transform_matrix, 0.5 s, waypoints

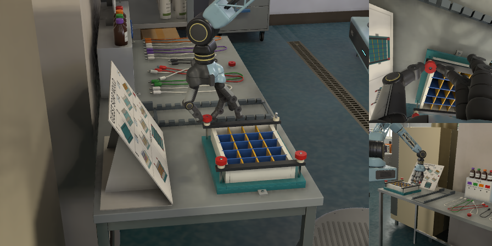R 654 263 989, -4 -1 -100, -92 -39 4, 25, tips 0 -25 176, 30 96 176, 0 23 178, -30 95 176. Base. Camera 571 1829 1736, 9 -89 -44, -100 -9 -2
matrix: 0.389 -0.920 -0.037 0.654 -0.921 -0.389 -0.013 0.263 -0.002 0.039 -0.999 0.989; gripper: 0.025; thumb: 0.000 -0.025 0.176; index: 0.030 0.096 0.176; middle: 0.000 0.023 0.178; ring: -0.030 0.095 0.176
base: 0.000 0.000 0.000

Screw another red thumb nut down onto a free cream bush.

matrix: 0.479 -0.877 -0.038 0.653 -0.878 -0.478 -0.019 0.263 -0.001 0.043 -0.999 0.988; gripper: 0.027; thumb: 0.000 -0.027 0.176; middle: 0.000 0.024 0.178
